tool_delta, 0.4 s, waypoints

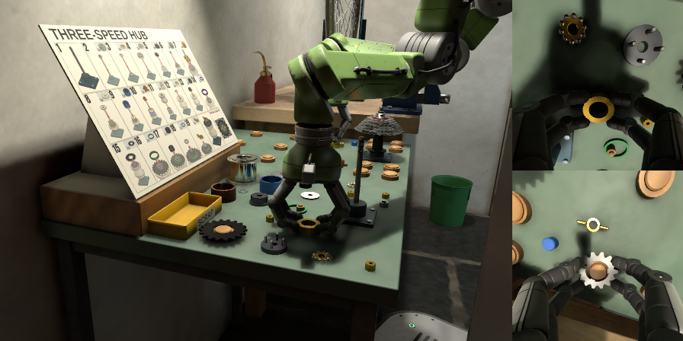R 230 284 1290, 1 100 0, -99 1 -10, 37, tips 19 -25 146, 18 27 146, -18 27 146, -18 -28 146. L 92 307 654, 0 100 0, -98 0 22, 23, tips 18 21 130, 18 -18 131, -18 -17 131, -18 20 131. Base. Camera 1111, 0 30 95, 100 -1 0

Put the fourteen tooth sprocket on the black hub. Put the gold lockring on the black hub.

R596460398500500500485t500507498i500488497m500489497r500513497 L491508411500500499485t500495497i500509495m500508496r500490496 B500500500
